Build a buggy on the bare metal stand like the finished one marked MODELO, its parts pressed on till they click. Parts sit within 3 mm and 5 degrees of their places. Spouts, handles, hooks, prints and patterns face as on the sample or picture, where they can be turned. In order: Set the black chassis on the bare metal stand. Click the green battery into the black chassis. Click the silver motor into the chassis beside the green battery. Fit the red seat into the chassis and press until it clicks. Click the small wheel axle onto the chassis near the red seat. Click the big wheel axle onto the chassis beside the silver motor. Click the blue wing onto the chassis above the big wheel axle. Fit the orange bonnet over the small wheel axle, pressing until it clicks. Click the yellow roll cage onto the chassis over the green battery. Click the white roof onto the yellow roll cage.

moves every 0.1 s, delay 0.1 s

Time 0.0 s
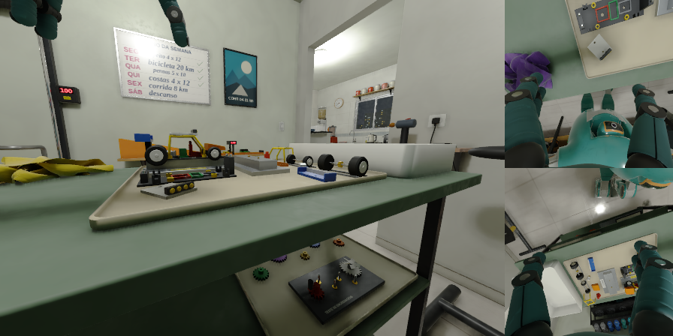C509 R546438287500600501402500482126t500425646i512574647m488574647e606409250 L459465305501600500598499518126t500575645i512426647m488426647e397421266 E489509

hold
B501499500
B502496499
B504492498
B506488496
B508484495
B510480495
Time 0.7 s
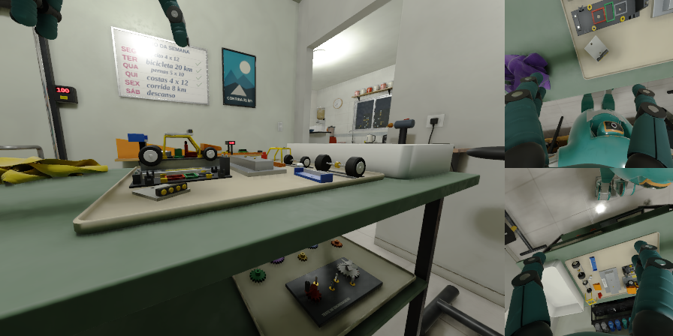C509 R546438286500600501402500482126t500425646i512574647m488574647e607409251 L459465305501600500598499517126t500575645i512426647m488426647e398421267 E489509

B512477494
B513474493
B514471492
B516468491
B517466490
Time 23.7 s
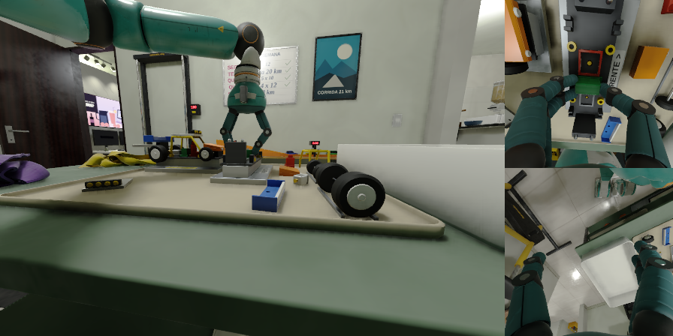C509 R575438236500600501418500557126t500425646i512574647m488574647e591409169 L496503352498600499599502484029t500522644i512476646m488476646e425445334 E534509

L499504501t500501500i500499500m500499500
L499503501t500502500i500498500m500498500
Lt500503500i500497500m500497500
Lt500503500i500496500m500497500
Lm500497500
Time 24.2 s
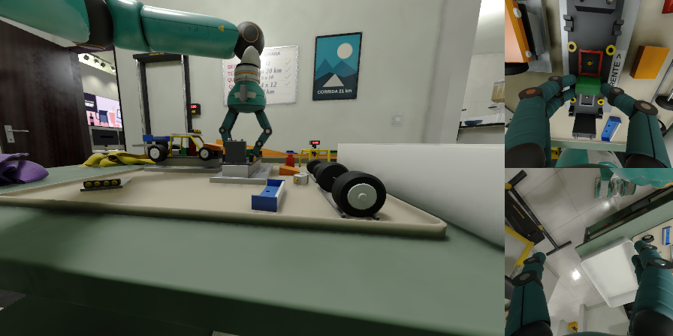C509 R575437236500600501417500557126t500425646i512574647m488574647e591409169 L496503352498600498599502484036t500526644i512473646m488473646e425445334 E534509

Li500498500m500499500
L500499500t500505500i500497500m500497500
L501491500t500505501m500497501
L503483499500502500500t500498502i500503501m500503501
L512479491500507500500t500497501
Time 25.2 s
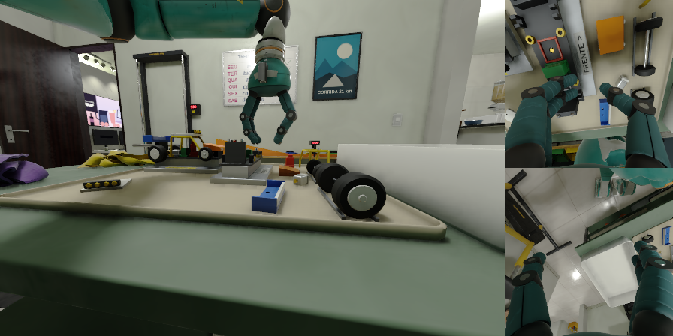C509 R575438236501600501417500557126t500425646i512574647m488574647e591409169 L512497339498600500586501450028t500522644i512477646m488478646e438442336 E534509

L530509476500519499500t500490497i500509498m500509498
L525507481500516499500t500506502i500497501m500497501
L517505487500511499500
L510503492500507499500i500495502m500495502
L505501496
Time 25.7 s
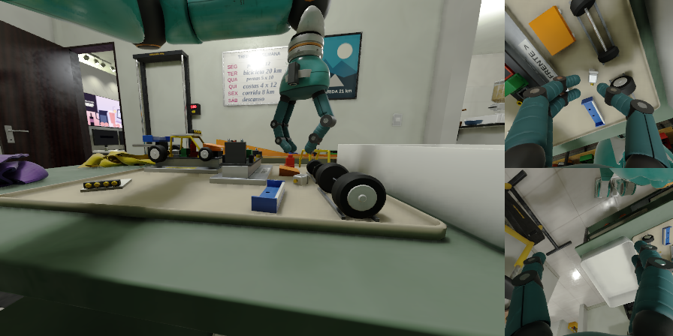C509 R575438236500600501418500557126t500425646i512574647m488574647e591409169 L523500330499600500570501429027t500522645i512478646m488479646e449443338 E534509

hold
hold
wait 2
L499508498500501500500
L499517496e500503501
L500523496
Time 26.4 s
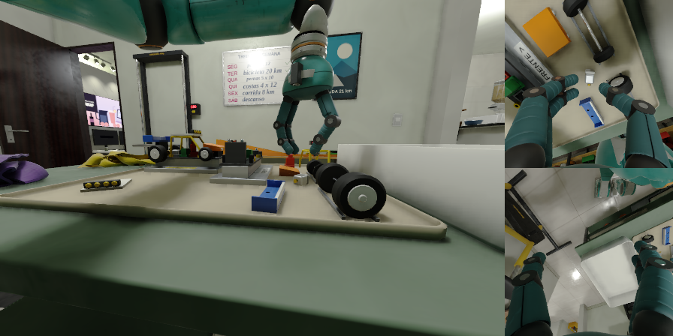C509 R575438236500600501417500557126t500425646i512574647m488574647e591409168 L524503329500600500569500428029t500523645i512477647m488477647e449444338 E534509

L500524498i500501500
L499520499t500495499i500505499m500505499
L500513500t500498501i500502500m500502500
L500506500t500493498i500506498m500506498
Lt500501501i500499500m500499500
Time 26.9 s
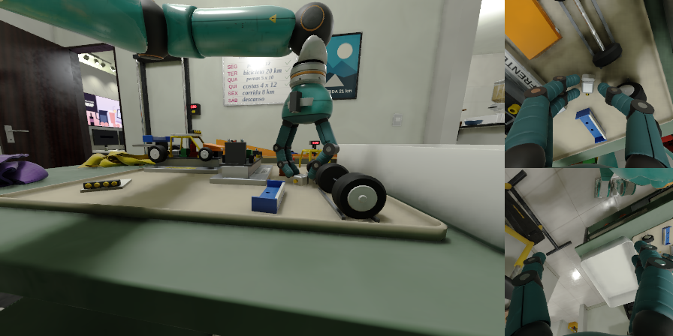C509 R575438236500600501417500557126t500425646i512574647m488574647e591409168 L524513328500600500569500428023t500520645i512480646m488480646e450447339 E534509

Li500499500
Lt500503501i500498501m500498501
hold
Lt500495500i500504500m500504500
Lt500495500i500505500m500505500
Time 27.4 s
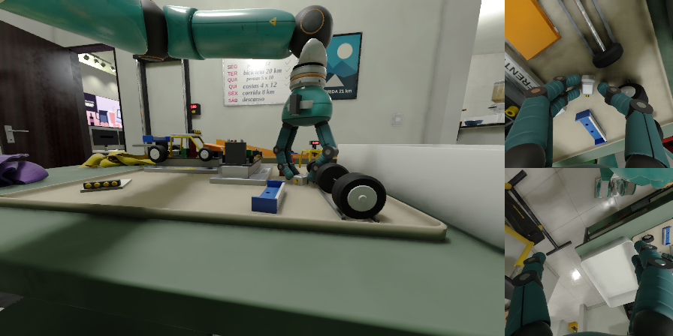C509 R575438236500600501418500557126t500425646i512574647m488574647e591409168 L524513328500600500569500428024t500521645i512480647m488480647e450447339 E534509

Lt500495500i500505500m500505500
Lt500495500i500505500m500505500
Lt500493497i500505498m500505498
Lt500482492i500513495m500513495
Lt500473485i500521490m500521490
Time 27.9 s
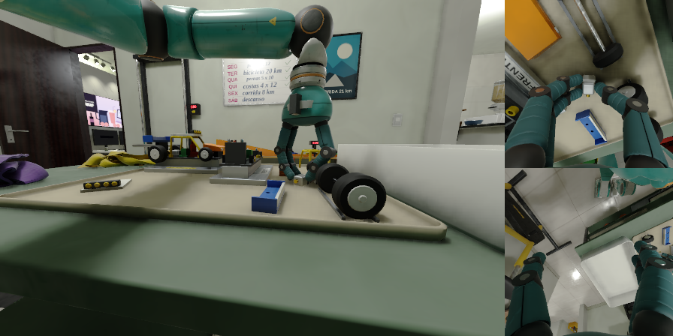C509 R575438236500600501417500557126t500425646i512574647m488574647e591409168 L524513328500600500569500428015t500516645i512484647m488484646e450447339 E534509

Lt500473485i500522490m500522490
L500497500t500473485i500523490m500523490
L499488501500499500500
L494479504501496500500
L482474509503489501500
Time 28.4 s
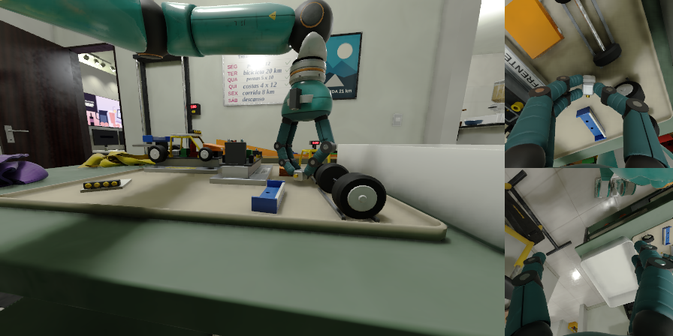C509 R575438236500600501418500557126t500425646i512574647m488574647e591409168 L522508329500600501571501430014t500515645i512484646m488484646e448446338 E534509

L472472514504482502500
L465475518505478502500e470485491
L462478519505477503500
L462479519505476504500
L465484519505477504500
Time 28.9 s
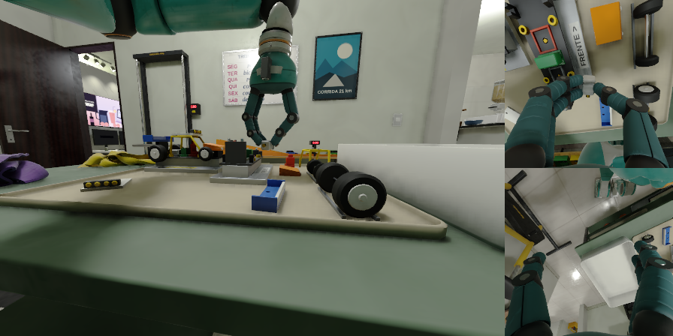C509 R575438236500600501418500557126t500425646i512574647m488574647e591409169 L502493340493599509594510467014t500515645i512484646m488484646e433439334 E534509

L471499516504482503500
L479513511503487503500
L489518505501493502500
L497516502
hold
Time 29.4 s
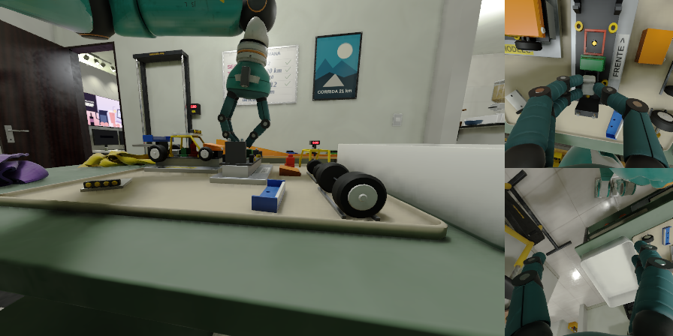C509 R575438236500600501417500557126t500425646i512574647m488574647e591409169 L494499344488599510598514484014t500515645i512484646m488484646e427441333 E534509

hold
hold
L500500500
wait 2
L500502499503501499500
L501504498506501499500
L501504498
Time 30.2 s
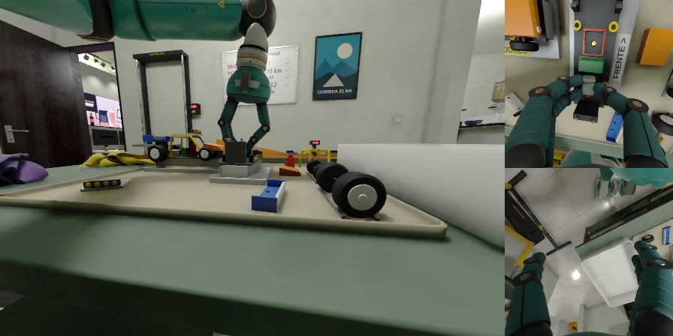C509 R575438236500600501417500557126t500425646i512574647m488574647e591409169 L495500344489598513598514483014t500515645i512484646m488484646e427442333 E534509

L501504499
L501503498
L501502497500500499500
L500502499496500496500
L499503502493500493500
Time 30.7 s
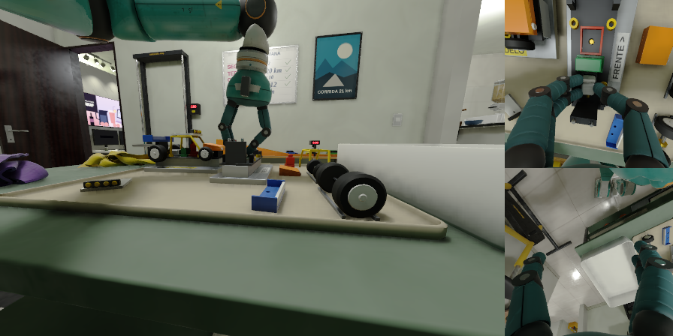C509 R575438236500600501418500557126t500425646i512574647m488574647e591409169 L495502343490598515598513483014t500515644i512484646m488484646e425442333 E534509

L499506503493500494500
L498508503495500496500
L499510502497500498500t500474486i500523489m500523489
L499513501
L499515501t500474486i500523490m500522491
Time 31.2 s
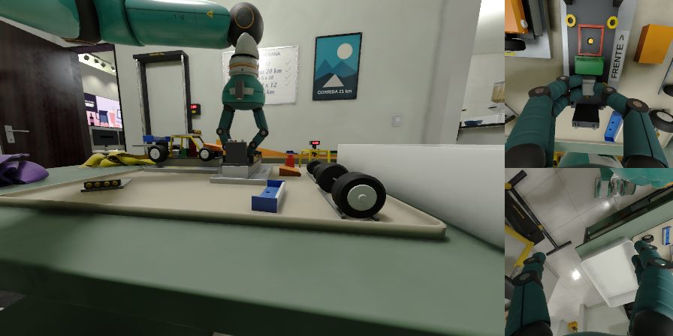C509 R575438236501600501417500557126t500425646i512574647m488574647e591409169 L495503344498600506598503482013t500514644i512484646m488484645e422444332 E534509

L499517501
hold
L499516501
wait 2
L499512501
L499507501t500481491i500518493m500518494
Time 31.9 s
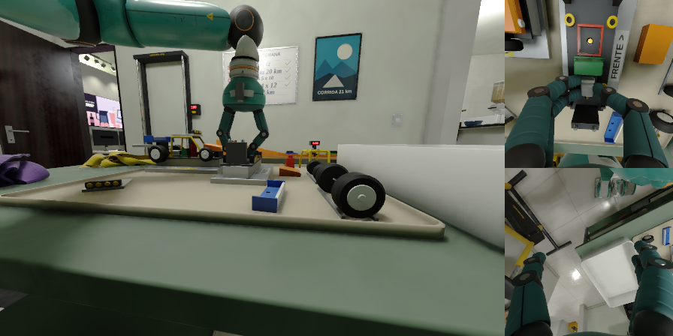C509 R575438236500600501417500557126t500425646i512574647m488574647e591409169 L495504344498600507598503483013t500513643i512483646m488483645e422444332 E534509

L499505501t500493497i500506498m500506498
L499503501t500501500i500499500m500499500e499497499
L499502501t500502500i500498500m500498500
Lt500502500i500497500m500497500
Lt500503500i500496500m500496500
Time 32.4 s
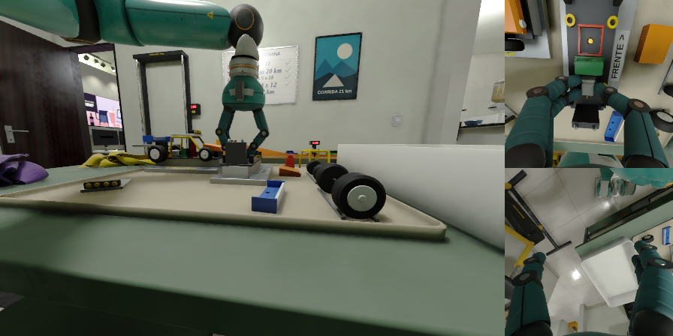C509 R575438236501600501417500556126t500425646i512574647m488574647e591409169 L495504344498600506598503482018t500516644i512481646m488481645e422444332 E534509

Lt500504500
Lm500499500
Lt500504501
Lt500504501
L500500500t500508502i500497500m500497501
L501492501t500512502m500495501
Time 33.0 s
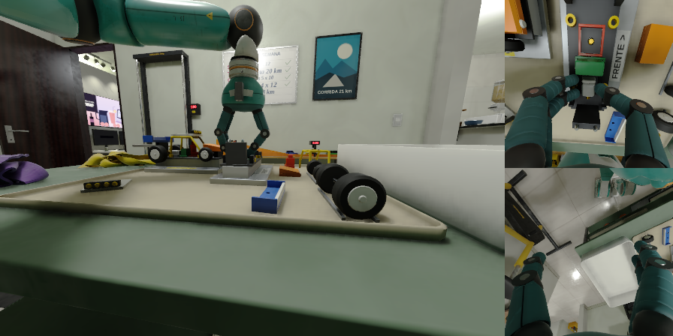C509 R575438236500600501418500557126t500425646i512574647m488574647e591409168 L494504344498600506598503482022t500517643i512477646m488479645e421444332 E534509

L503484502500498500500t500508503i500504500m500501501
L508480507499488500500t500496500i500505499m500503500
L514481513499478500500t500481494i500514496m500513496
L521489518500471499500t500496500i500502500m500503500
L523499520500467499500t500496499i500504499m500504499e527497507
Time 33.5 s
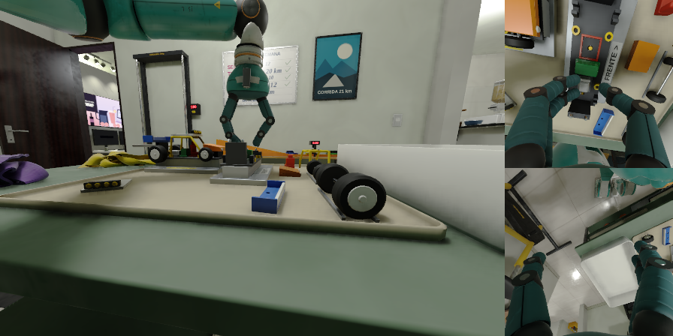C509 R575438236501600501417500557126t500425646i512574647m488574647e591409168 L500495349497600504599502511012t500514642i512485644m488485644e428441334 E534509

L523504521499465499500t500491497i500510498m500510498e528497506
L523504521500465499500t500504502i500497501m500497501
L524503521500465499500m500496502
L523504521500466499500t500509504
L523504521501466499500
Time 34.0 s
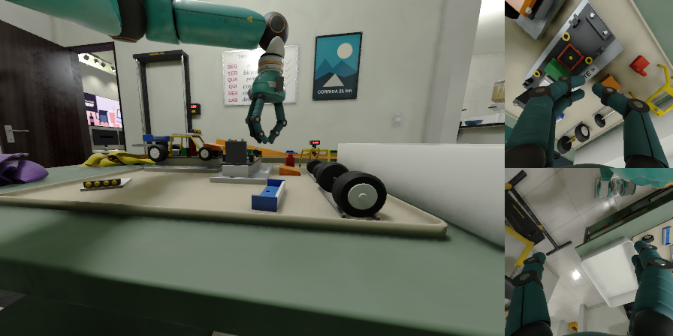C509 R575437236501600501417500557126t500425646i512574647m488574647e591409169 L513497360497600500572502569020t500519645i512482646m488482646e444441337 E534509

L523504521501466499500i500499501
L524504521501465498500m500499500
L523504520501466498500
L519503517501471499500
L516503514501476500500e523501498
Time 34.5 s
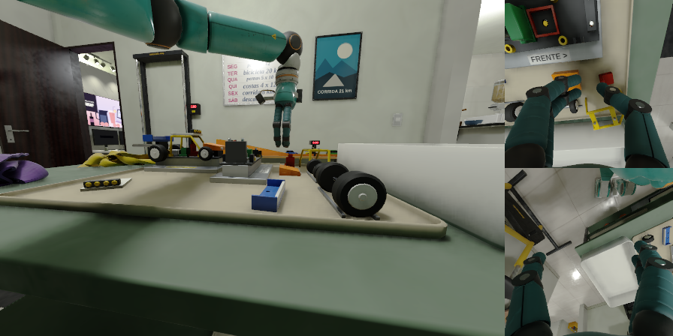C509 R575437236501600501417500557126t500425646i512574647m488574647e591409169 L524498370499600499524501597022t500520646i512481647m488481647e459443337 E534509

L510505509501485500500e514500498
L506507504501492499500
hold
L500502501
hold
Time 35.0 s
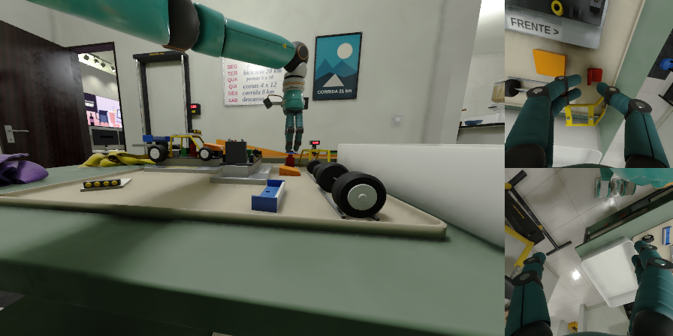C509 R575438236500600501418500557126t500425646i512574647m488574647e591409169 L528501373500600500503500600022t500520646i512481647m488481647e463444337 E534509

L500500500
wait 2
L500509500
L501518500t500496500i500504500m500504500
L501519501t500496499i500503499m500503499
L500514500t500487495i500510497m500510497
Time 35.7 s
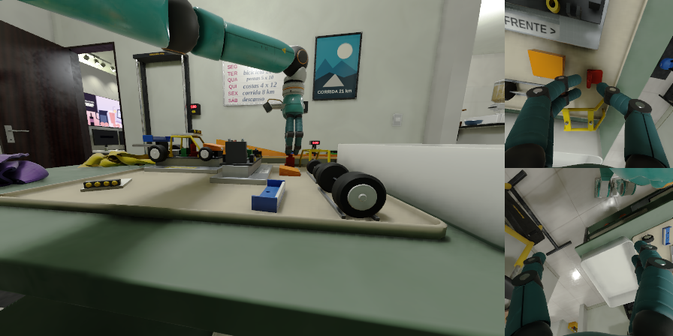C509 R575438236500600501418500557126t500425646i512574647m488574647e591409169 L529506373500600500504500600019t500519646i512482647m488482647e463446338 E534509

L500508500t500497499i500503499m500502499
Lt500489496i500509497m500508498
Lt500490496i500509497m500508497
hold
Lt500490496i500509497m500509497
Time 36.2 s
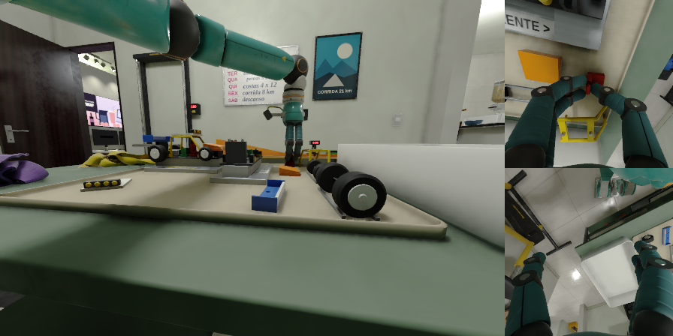C509 R575438236500600501417500557126t500425646i512574647m488574647e591409169 L529509374500600500504500600003t500510643i512490645m488489645e463447338 E534509

Lt500482490i500515493m500515493
L500499500500501500500t500479488i500517492m500517492
L499495500500505500500t500478488i500518492m500518492
L498491500499512500500t500479488
L496493500498525501500
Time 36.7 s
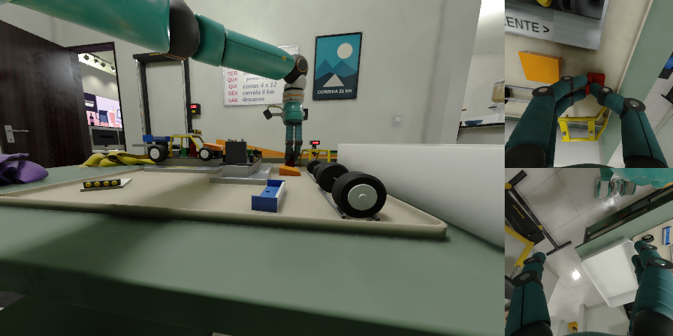C509 R575438236500600501417500557126t500425646i512574647m488574647e591409169 L528507374500600500509500600002t500508643i512490645m488489645e462447338 E534509

L495498501498537501500i500519491
L494500500497543501500
L493500500497544501500
L494500500498540502500
L495501500499534502500
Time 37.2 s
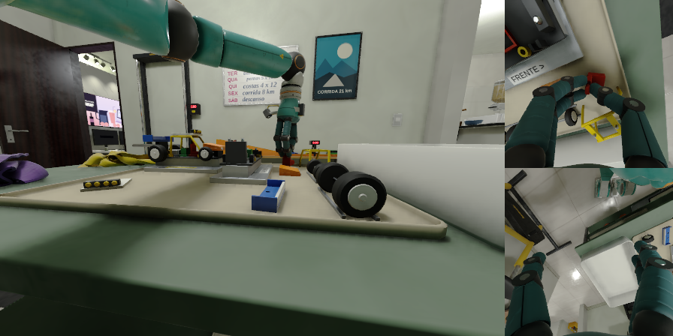C509 R575438236500600501417500557126t500425646i512574647m488574647e591409169 L525506374497600497571504570002t500508643i512490645m488489645e462449339 E534509

L497506500499523501500
L498510500499511500500
L499507500500504500500
L500502500
hold
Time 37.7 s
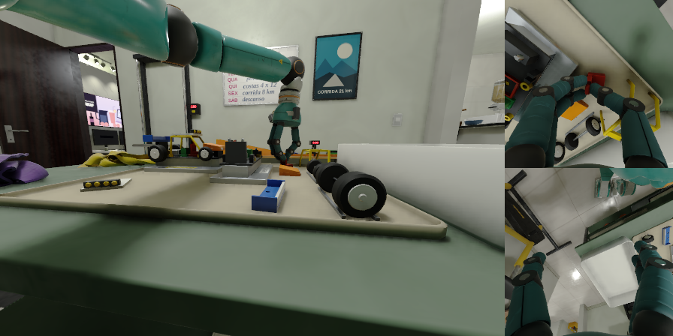C509 R575438236500600501417500557126t500425646i512574647m488574647e591409169 L524509374495600497588506547002t500508643i512490645m488489645e461450339 E534509

hold
Lt500484492i500514494m500514494
Lt500495497i500505498m500505498
Lt500501500i500499500m500499500
Lt500502500i500498500m500498500
Lt500502500i500497500m500497500
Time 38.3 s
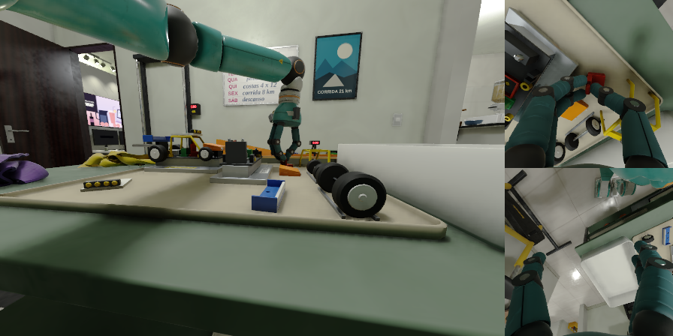C509 R575438236500600501417500557126t500425646i512574647m488574647e591409169 L524509374495600498588506547005t500511643i512488645m488488645e461450339 E534509

hold
Lt500503500i500497500m500497500
Lt500503500i500497500
Lt500505502i500496501m500497501
Lt500505502i500496501m500497501
L500498500t500507502i500495501m500495501
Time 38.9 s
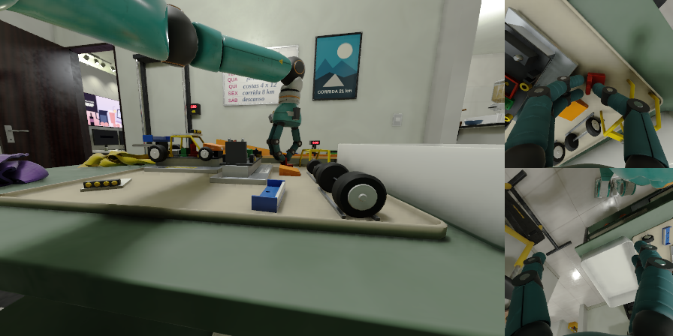C509 R575438236500600501417500557126t500425646i512574647m488574647e591409169 L524509374495600498588506547014t500515644i512484646m488484645e461450339 E534509

L500491500500502500500t500506501i500496501m500495501e503493499
L501483501500507500500t500506501i500495501m500495501
L501484500500519499500t500509500i500491500m500491500
L501490500500532499500t500508500i500492500
L501494501500540499500m500494500
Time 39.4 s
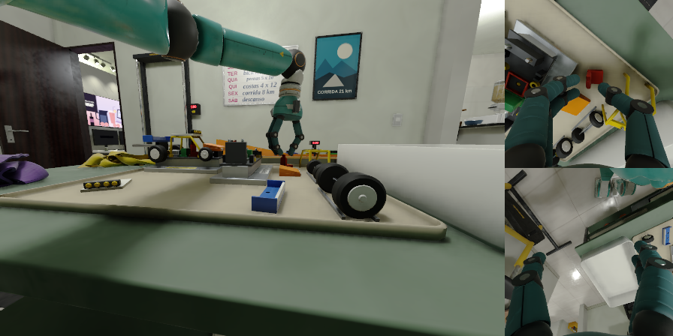C509 R575438236500600501417500557126t500425646i512574647m488574647e591409169 L524503374495600499596505528032t500525645i512476647m488476646e461448338 E534509

L502496501499543499500
L502497501499543499500
L502496501499543498500
L501496501499543498500
L502497502499542499500e501499500
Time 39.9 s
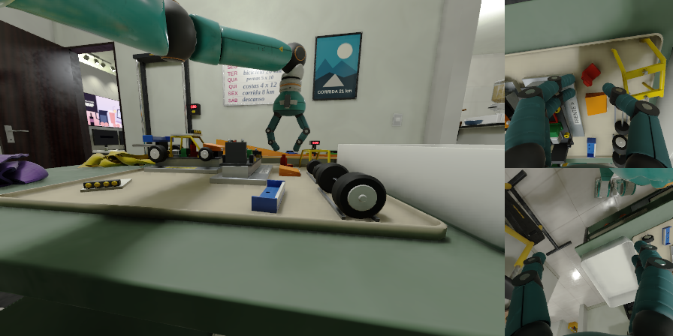C509 R575438236500600501418500557126t500425646i512574647m488574647e591409169 L525501374498600501587502451040t500529645i512472647m488472646e460449339 E534509

L502497501499537499500
L502498501499531499500
L500503501499520500500
L500506500499511500500
hold
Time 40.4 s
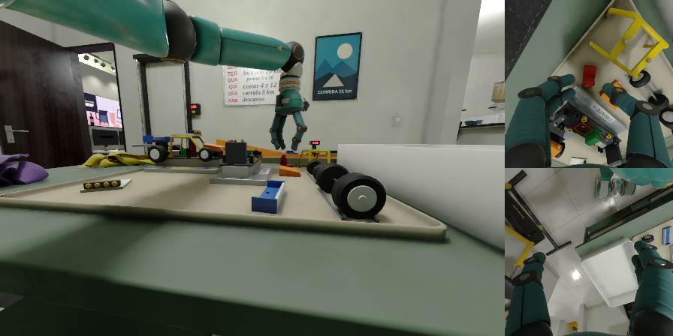C509 R575438236500600501418500557126t500425646i512574647m488574647e591409168 L526501375500600500548500412040t500529645i512472647m488472646e461449339 E534509

L500502500500501500500
hold
hold
L500500500
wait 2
L500508500500501500500
L500516500
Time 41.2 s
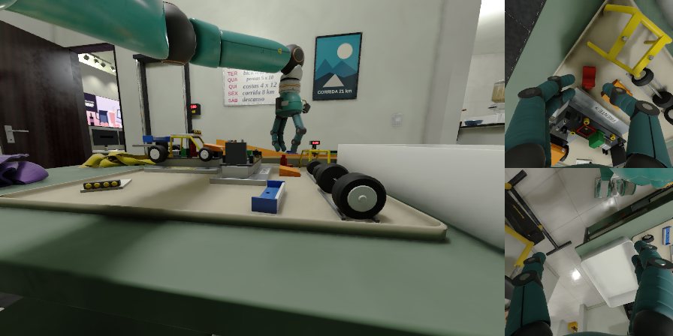C509 R575438236500600501418500557126t500425646i512574647m488574647e591409168 L526503375500600500547500411040t500529645i512472647m488472646e461450339 E534509

L500522500500501500500
L500522500t500496500i500504500m500504500
L500519500500501500500t500496499i500503499m500503499
L500512500t500487497i500510498m500510498
L500506500t500497500i500502500m500502500
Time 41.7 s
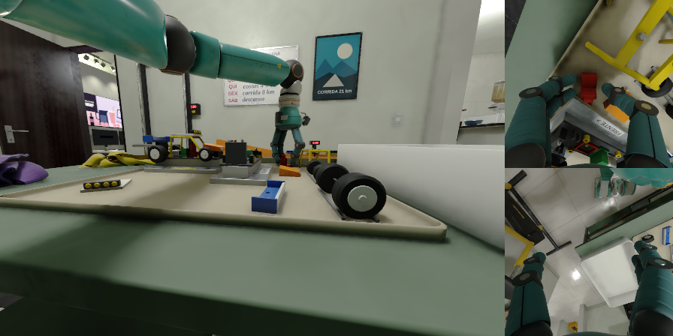C509 R575438236500600501418500557126t500425646i512574647m488574647e591409168 L526513375500600500545500411032t500524644i512476646m488476646e460455340 E534509

Lt500489497i500509498m500509498
Lt500504502i500498501m500498501
hold
Lt500506502m500496501
Lt500497501i500503501m500503501
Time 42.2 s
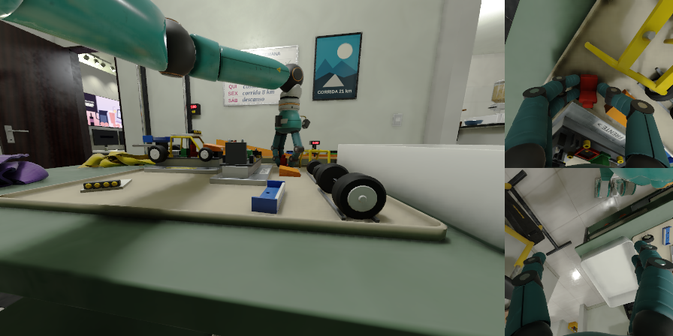C509 R575438236500600501418500557126t500425646i512574647m488574647e591409168 L526513375500600500545500411029t500523645i512478646m488478646e460455340 E534509

hold
Li500505500
Lt500494500i500506500m500505500
Lt500493497i500505498m500505498
Lt500482492i500513495m500514495
Lt500472486i500521491m500521491
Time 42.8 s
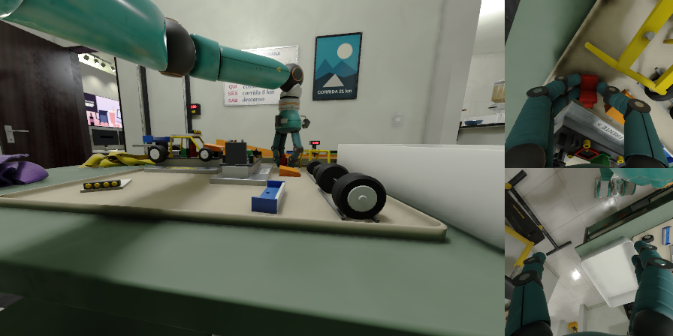C509 R575438236500600501418500557126t500425646i512574647m488574647e591409168 L526513375500600500545500411021t500519646i512481647m488481647e460455340 E534509

Lt500471485i500523490m500523490
L500498500i500523490
L500490500m500523490
L498480499500498500500
L491470495501492500500
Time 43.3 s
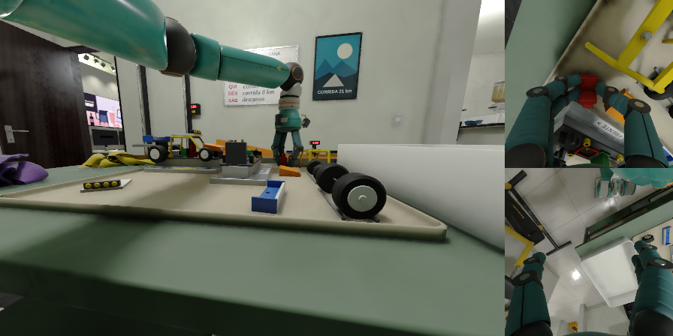C509 R575438236500600501418500557126t500425646i512574647m488574647e591409168 L526510375500600500545500411020t500518645i512481646m488481646e460453340 E534509

L483466490503485500500
L475472485504477500500e469480496
L470483483504472500500e465483495
L468489482504470501500
L468489482504470501500
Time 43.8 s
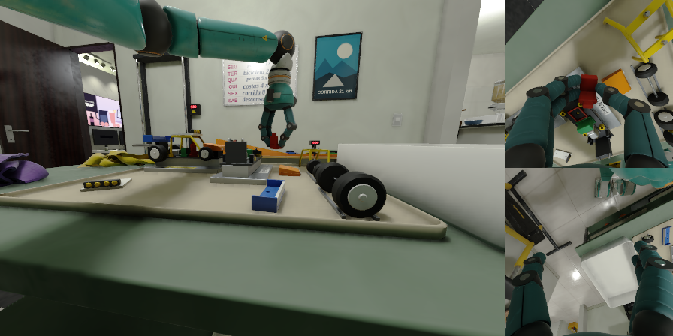C509 R575438236500600501418500557126t500425646i512574647m488574647e591409169 L512496367498600507578506438020t500518645i512481646m488481646e443444338 E534509

L468490481504469502500
L470493483503471502500
L476504486502477502500
L484514491502484502500
L492518496501492501500
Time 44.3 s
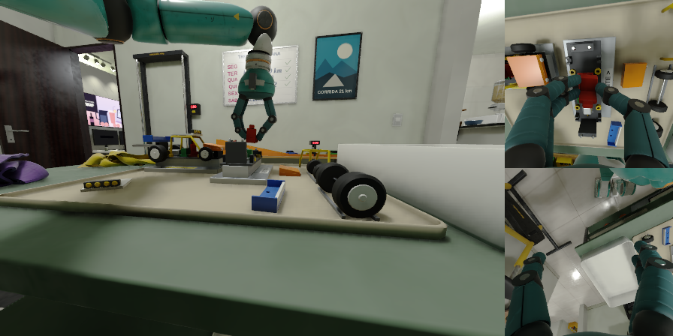C509 R575438236500600501417500557126t500425646i512574647m488574647e591409169 L499495360492599510597510478020t500518645i512481646m488481646e431442335 E534509

L497514499500497501500
L499508499
L501503500
hold
hold
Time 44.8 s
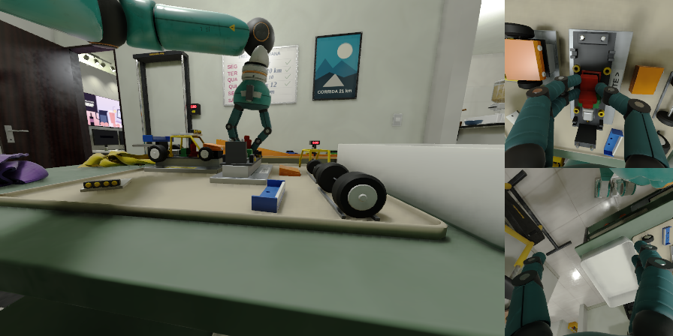C509 R575438236500600501417500557126t500425646i512574647m488574647e591409169 L497500359490599510598512483020t500518645i512481646m488481646e431444335 E534509

hold
L500502500498500498500
L501504501496499497500
L500505501497499498500
L501504500
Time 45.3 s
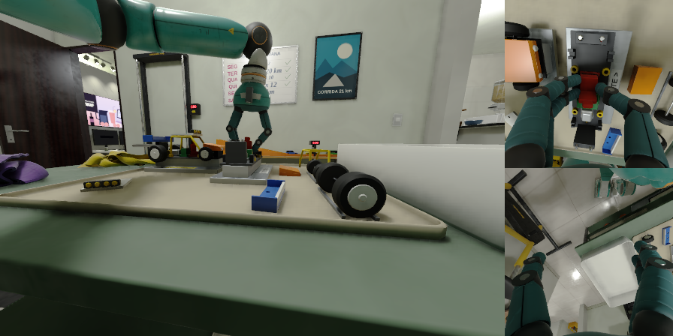C509 R575438236500600501418500557126t500425646i512574647m488574647e591409169 L497502359493600507598508483020t500518645i512481646m488481646e430445335 E534509

L502503498
L502502497499500499500
L500502499496500497500
L499503501493501495500
L499506502494500495500
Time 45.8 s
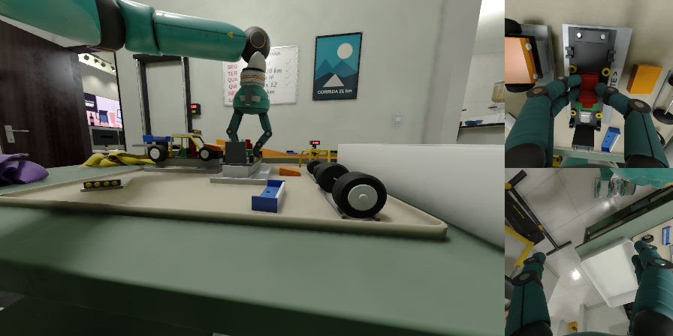C509 R575438236501600501418500557126t500425646i512574647m488574647e591409169 L498503359496600501598504482020t500518645i512481646m488481646e429446335 E534509

L499508502496500496500
L499511501498500498500
L499514501
L500517501
L500519501
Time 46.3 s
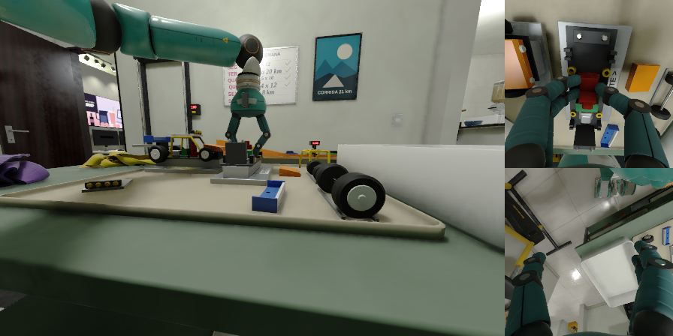C509 R575438236501600501417500557126t500425646i512574647m488574647e591409169 L498504360501600499598499483020t500517644i512481646m488481645e427447335 E534509

Le501502501
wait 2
L499518501
L499517501
L499513501
L499509501t500479491i500518494m500518495
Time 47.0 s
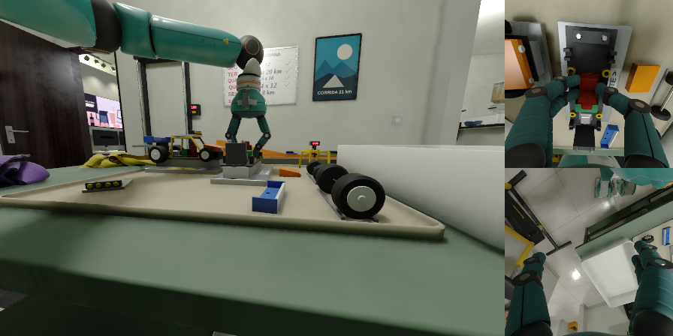C509 R575438236500600501418500557126t500425646i512574647m488574647e591409169 L498504360500600498598499483019t500517644i512481646m488481645e428446335 E534509

L499506501t500493498i500506499m500506499
L499504501499500500500t500501500i500499500m500499500
L499503501t500502500i500498500m500499500
Lt500503500i500497500m500497500
Lt500503500i500496500m500496500
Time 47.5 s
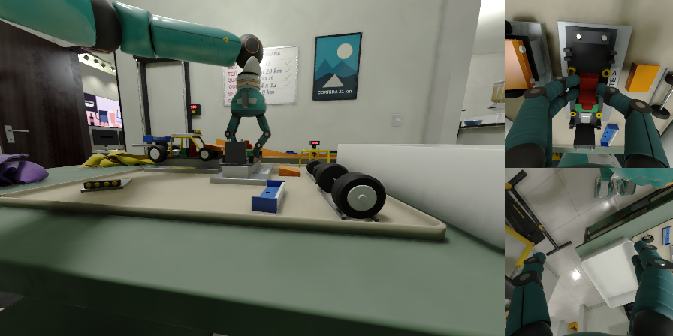C509 R575438236500600501417500557126t500425646i512574647m488574647e591409169 L498504359500600497598499483024t500520645i512479646m488479646e427446335 E534509

Lt500507500i500494501m500494500
Li500494501m500496501
Lt500505501i500493502m500498501
Li500492502
L500500501t500503500i500490501m500498500
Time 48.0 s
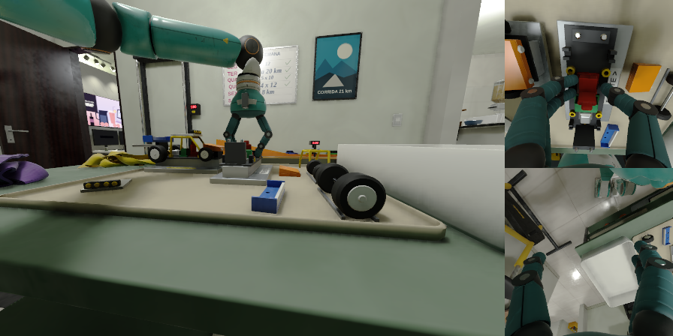C509 R575438236500600501418500557126t500425646i512574647m488574647e591409169 L497504359500600497598499483035t500527645i512476646m488473646e427446335 E534509

L499493501t500503500i500489501m500498500
L498485501500500502500t500502500i500489501
L495476502501500505500i500497500
L492472502503500508500i500503500
L488474503504500510500i500505500
